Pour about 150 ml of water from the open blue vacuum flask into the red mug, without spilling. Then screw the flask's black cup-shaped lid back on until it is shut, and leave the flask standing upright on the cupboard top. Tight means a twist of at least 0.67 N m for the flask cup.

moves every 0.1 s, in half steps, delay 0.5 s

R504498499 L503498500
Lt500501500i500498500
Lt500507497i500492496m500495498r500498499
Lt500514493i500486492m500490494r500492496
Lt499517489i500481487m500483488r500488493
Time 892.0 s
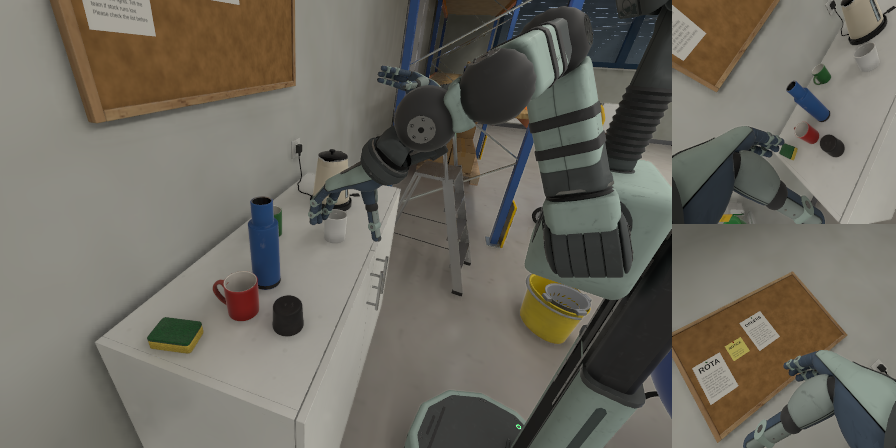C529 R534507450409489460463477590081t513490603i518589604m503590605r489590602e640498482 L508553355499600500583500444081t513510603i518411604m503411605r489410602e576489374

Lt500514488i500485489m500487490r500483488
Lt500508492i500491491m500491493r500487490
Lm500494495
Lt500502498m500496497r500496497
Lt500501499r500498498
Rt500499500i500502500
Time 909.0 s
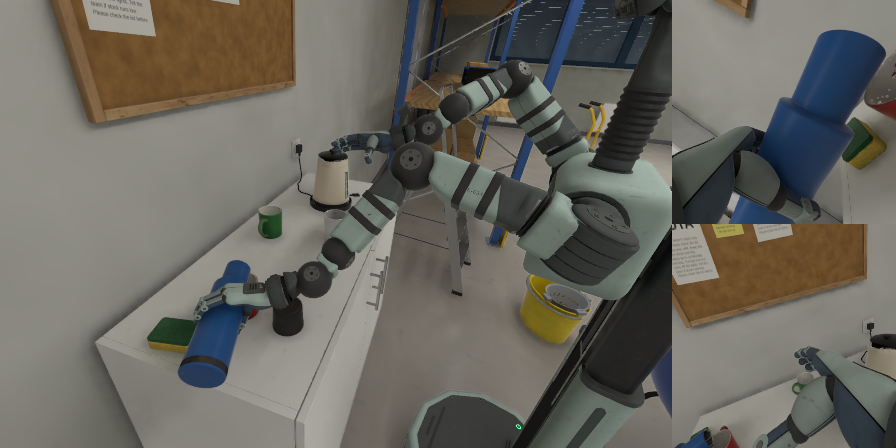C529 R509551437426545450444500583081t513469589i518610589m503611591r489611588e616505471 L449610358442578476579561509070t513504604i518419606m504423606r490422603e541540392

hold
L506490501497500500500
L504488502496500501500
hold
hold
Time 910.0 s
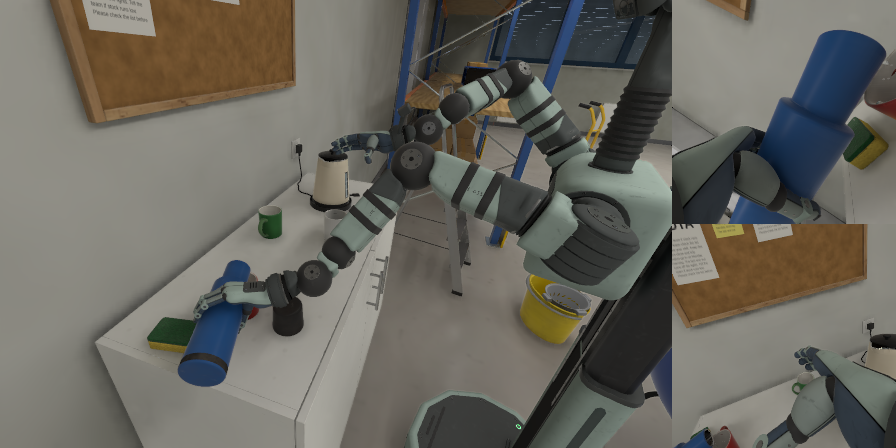C529 R509551437426545450444500583081t513469589i518610589m503611591r489611588e616505471 L449609358442577475578562508070t513504604i518419606m504423606r490422603e542540393

L506488501494500499500
hold
hold
Lt498462499
hold
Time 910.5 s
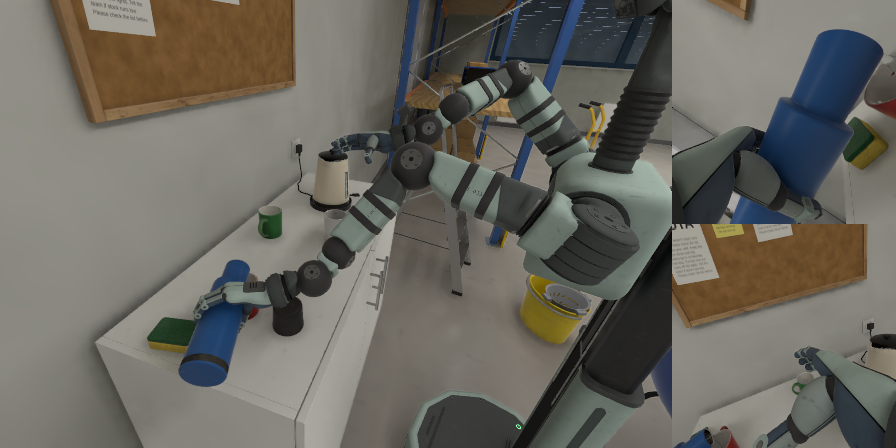C529 R509551437426545450444500583081t513469589i518610589m503611591r489611588e616505471 L449609358442577475578562507070t514504605i518419606m504424606r489423603e542541393

hold
hold
L506490501496500501500
L504488502493500500500
Lt497462499r501509500
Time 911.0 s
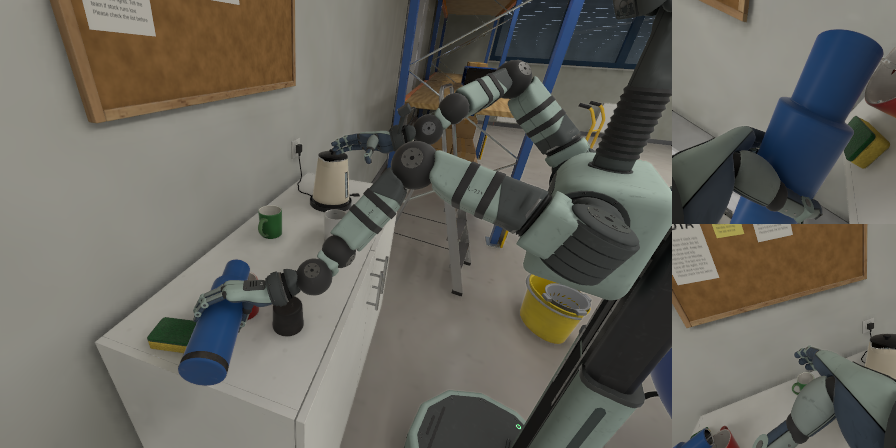C529 R509551437426545450444500583081t513469589i518610589m503611591r489611588e616505471 L449609358442577473579561506070t514504605i518419606m504424606r489423603e542540393

hold
L506494501
hold
hold
hold
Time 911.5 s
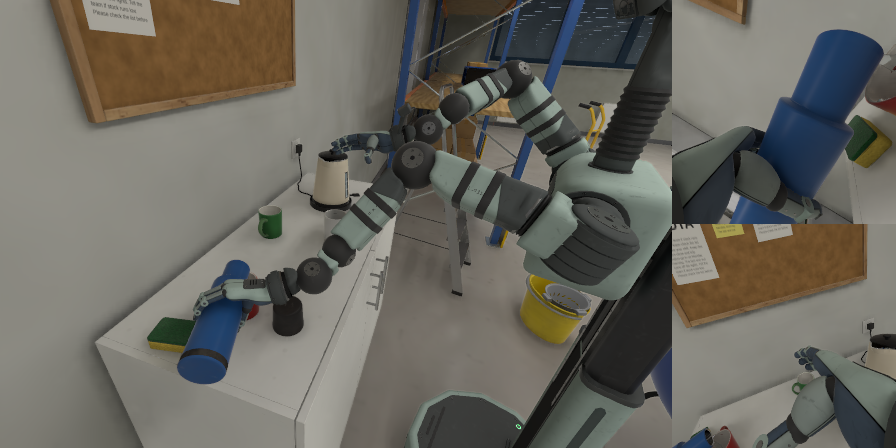C529 R509551437426545450444500583081t513469589i518610589m503611591r489611588e616505471 L449608358442576471579562504070t514504605i518419606m504424606r489423603e542540394

hold
L505490504497500500500
L505486504494500499500
L506488501496500501500
hold
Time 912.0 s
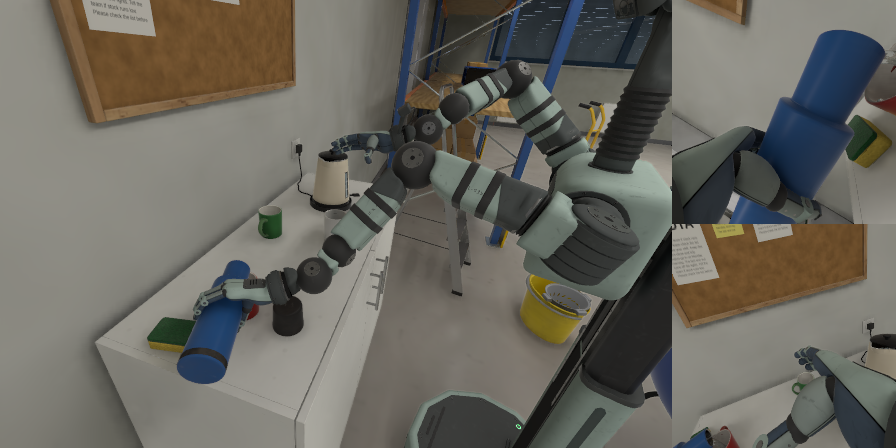C529 R509551437426545450444500583081t513469589i518610589m503611591r489611588e616505471 L449608358442576471579562504070t514504605i518419606m504423606r490423603e542540394

hold
hold
hold
hold
hold
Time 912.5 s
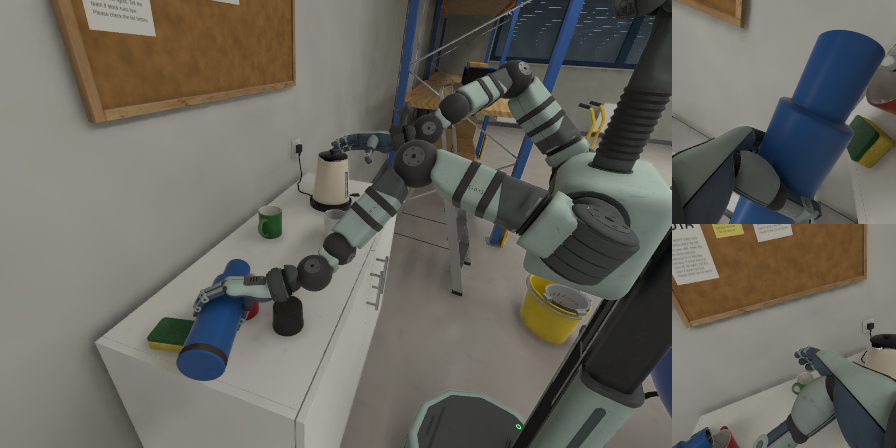C529 R509551437426545450444500583081t513469589i518610589m503611591r489611588e616505471 L449607358442575469579562503070t514504605i518419606m504423606r490423603e543540394

L503496500
hold
hold
hold
hold
